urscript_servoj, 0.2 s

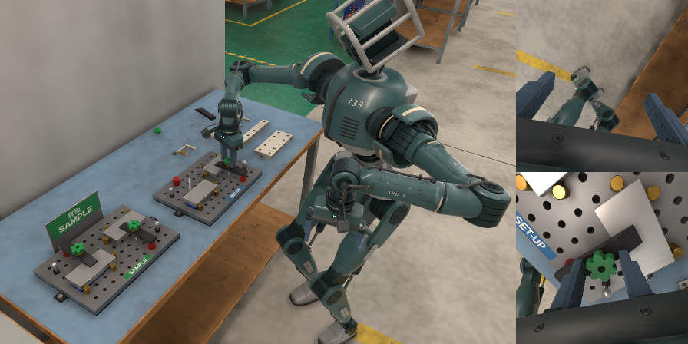R joints 73 54 -79 116 -101 92 -132, 406 -214 86, 0 0 -100, 22 -98 0, 41. L joints 116 77 -107 117 99 -95 86, 373 349 195, 0 0 -100, 72 -70 0, 110. Torso joints 388. Base. Camera 895 896 941, -39 -70 -60, -89 45 5
servoj([1.2657, 0.9361, -1.3717, 2.0196, -1.7551, 1.5993, -2.3005]) # right
rq_move(159) # right
servoj([2.0225, 1.3423, -1.8733, 2.0502, 1.7267, -1.6497, 1.4971]) # left
rq_move(0) # left
set_torso([0.388])
set_base([0.000, 0.000, 0.0000])

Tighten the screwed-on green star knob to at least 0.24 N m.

servoj([1.2500, 0.9341, -1.3532, 2.0203, -1.7624, 1.6092, -2.0147]) # right
rq_move(247) # right
